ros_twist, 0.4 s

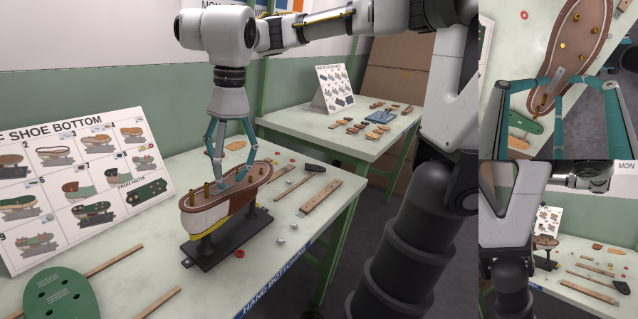R 416 -37 194, 0 0 -100, -81 59 0, 40, tips 0 -25 200, 24 14 200, -23 14 200. Base. Camera 336 431 482, 10 -89 -45, -99 -14 5

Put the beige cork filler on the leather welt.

twist: {linear: {x: 0.015, y: -0.154, z: 0.063}, angular: {x: 0.00, y: 0.02, z: 0.27}}
gripper: {position: 0.087}
thumb: {thumb_x: 0.000, thumb_y: -0.055, thumb_z: 0.000}
index: {index_x: 0.043, index_y: 0.025, index_z: -0.001}
middle: {middle_x: -0.043, middle_y: 0.024, middle_z: 0.000}
cmd_vel: {linear: {x: 0.000, y: 0.000}, angular: {z: 0.000}}
